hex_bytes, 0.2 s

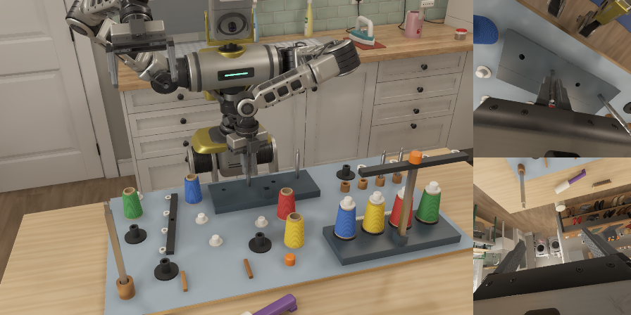R -204 294 861, 16 69 -70, 98 0 22, 110. L 7 672 1101, 0 100 -1, 89 0 46, 11. Base. Camera 1652, -2 50 87, 100 4 0

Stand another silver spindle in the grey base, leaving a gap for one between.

800800800800800800000804804801800800800BD5800800800
